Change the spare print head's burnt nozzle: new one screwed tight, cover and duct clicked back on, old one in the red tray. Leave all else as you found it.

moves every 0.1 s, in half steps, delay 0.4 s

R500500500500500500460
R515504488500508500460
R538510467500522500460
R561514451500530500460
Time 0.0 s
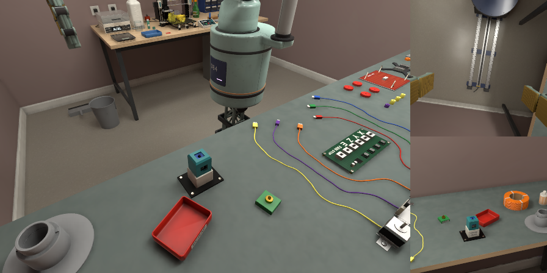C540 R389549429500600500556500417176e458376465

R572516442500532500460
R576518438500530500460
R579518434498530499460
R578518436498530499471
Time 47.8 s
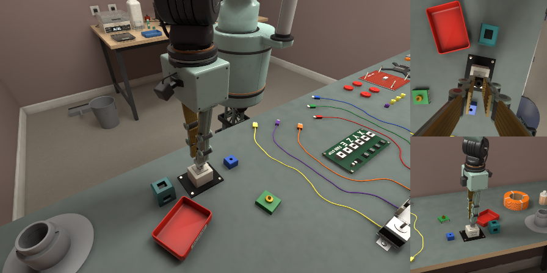C540 R493595347503600500436501576018e503402392

hold
R500498500500502500511
R500498500501502498500
hold
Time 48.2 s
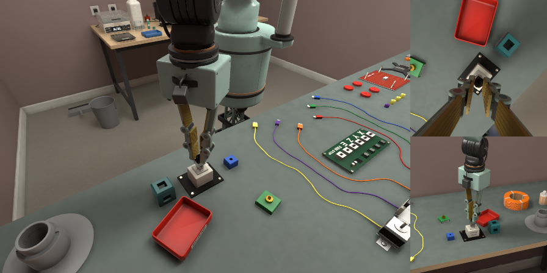C540 R493595347501600500409501543018e504402392

hold
hold
hold
R500500500500508500500
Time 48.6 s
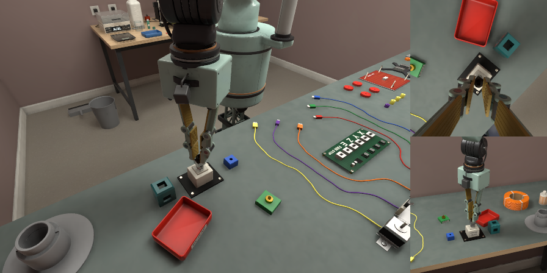C540 R493595347500600500410500543019e504402392

R500500500500536500500
R500500500500564500500
R500500500500578500500
R500500500500580500500
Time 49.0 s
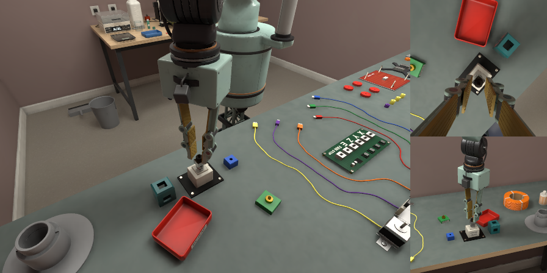C540 R493595347500600500410500543029e504402392

R500500500500578500500
R500500500500578500500
R500500500500578500500
R500500500500578500500
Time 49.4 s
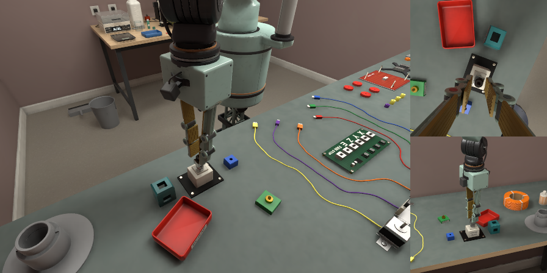C540 R493595347500600500435500576029e504402392

R500500500500580500500
R500500500500580500500
R500500500500578500500
R500500500500578500500
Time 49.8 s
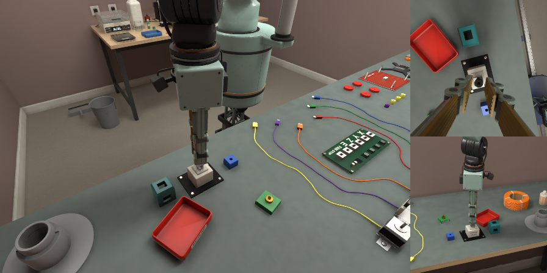C540 R493595347500600500489500599029e504402392

R500500500500578500500
R500500500500578500500
R500500500500578500500
R500500500500578500500
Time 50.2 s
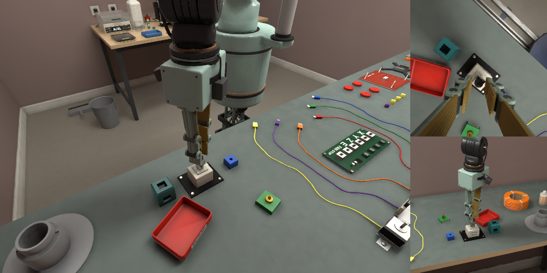C540 R493595347500600500548500588029e504402392

R500500500500578500500
R500500500500578500500
R500500500500578500500
R500500500500578500500
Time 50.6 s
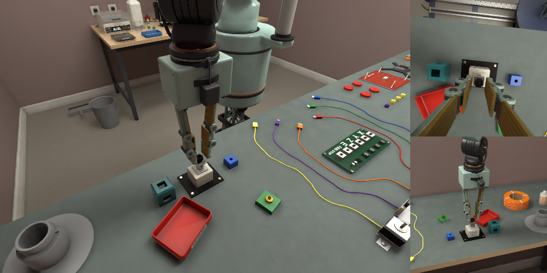C540 R493595347500600500589500545029e504402392

R500500500500578500500
R500500500500578500500
R500500500500578500500
R500500500500578500500
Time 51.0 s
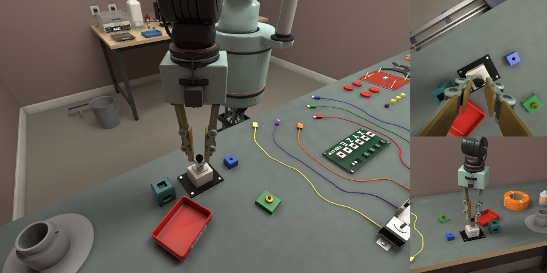C540 R493595347500600500599500487029e504402392

R500500500500578500500
R500500500500580500500
R500500500500580500500
R500500500500578500500
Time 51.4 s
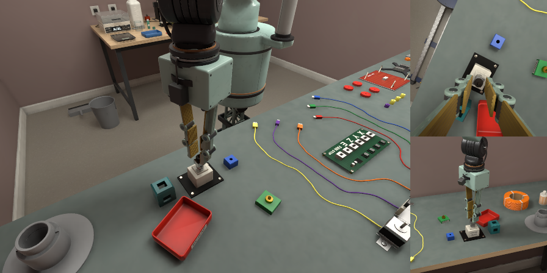C540 R493595347500600500574500433029e504402392

R500500500500578500500
R500500500500578500500
R500500500500578500500
R500500500500578500500
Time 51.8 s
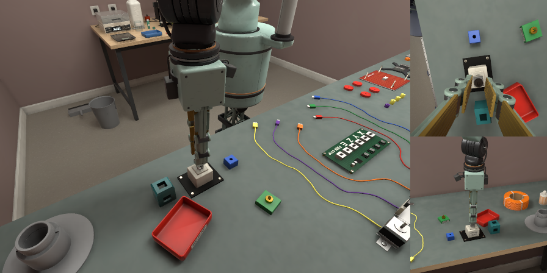C540 R493595347500600500530500404029e504402392

R500500500500578500500
R500500500500578500500
R500500500500578500500
R500500500500578500500
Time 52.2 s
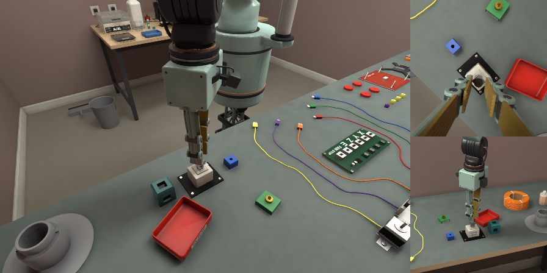C540 R493595347500600500463500407029e504402392

R500500500500578500500
R500500500500572500500
R500504500499556502500
R500504500499536502500
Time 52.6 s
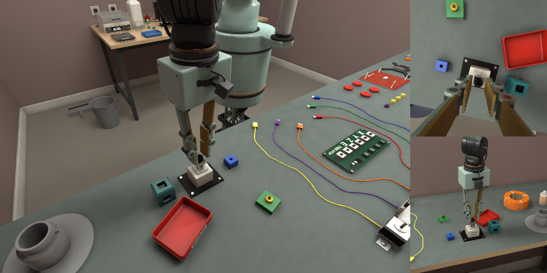C540 R493595347500600500417500444029e504402392

R502502501500516500500
R500500500
R500500500500500500500
R500500500500500500480
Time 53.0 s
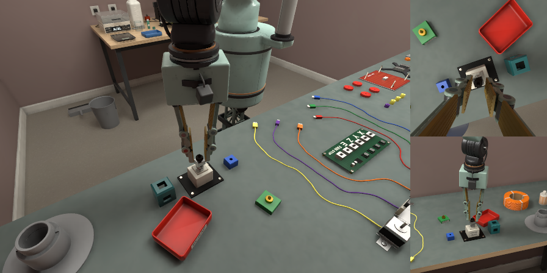C540 R493595347500600500400500494029e504402392

R500500500
hold
hold
hold
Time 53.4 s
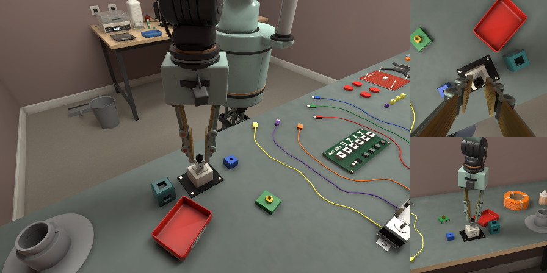C540 R493596347500600500400500501029e504402391

hold
hold
hold
R500496500500484500500
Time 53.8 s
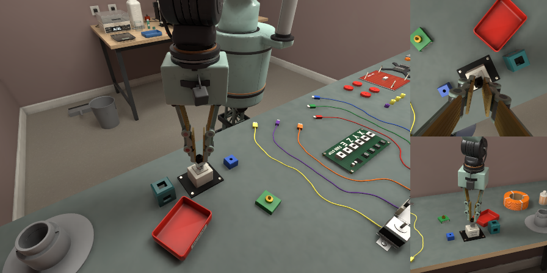C540 R493596347500600500400500501018e504402391

R500494500500464500500
R500492500500444500500
R500492500500430500500
R500492500500424500500
R500492500500422500500
R500492500500422500500
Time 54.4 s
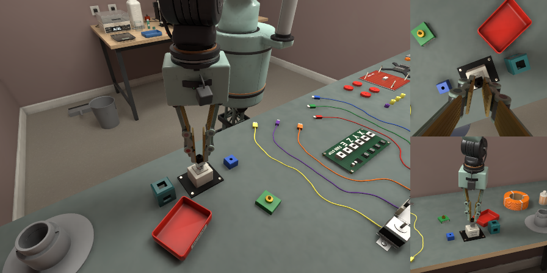C540 R493596347500600500401500488018e504402392

R500492500500422500500
R500492500500422500500
R500492500500420500500
R500492500500420500500
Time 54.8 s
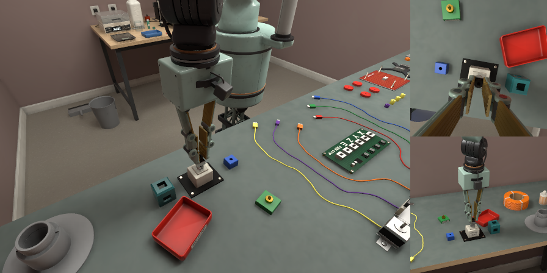C540 R493596347500600500423500437018e504402392

R500494500502422501500
R500494500500422500500
R500494500500422500500
R500494500500422500500
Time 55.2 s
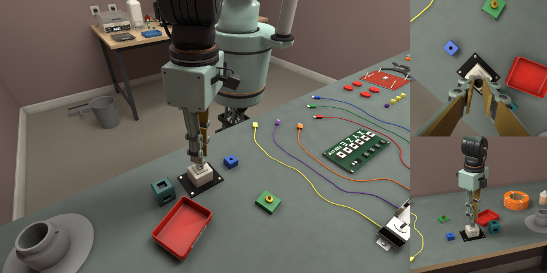C540 R493595347500600500465500406018e504402392

R500494500501420503500
R500494500500422500500
R500494500500422500500
R500494500500422500500
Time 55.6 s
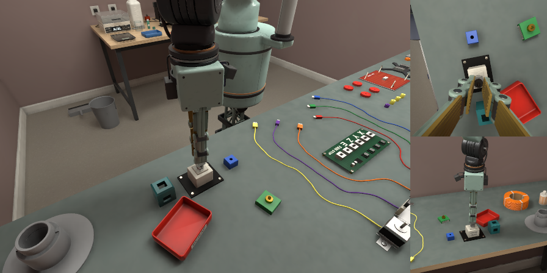C540 R493595347501600500525500403018e504402392

R500494500500422500500
R500494500500422500500
R500494500500420500500
R500494500500420500500
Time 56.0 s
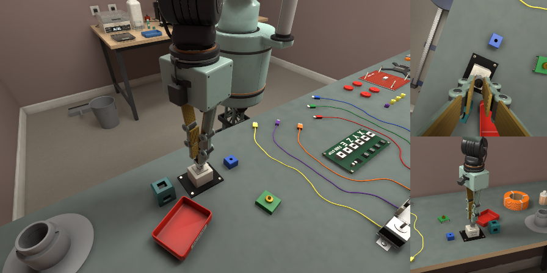C540 R493595347500600500580500440018e504402392

R500494500500422500500
R500494500500422500500
R500494500500422500500
R500494500500422500500
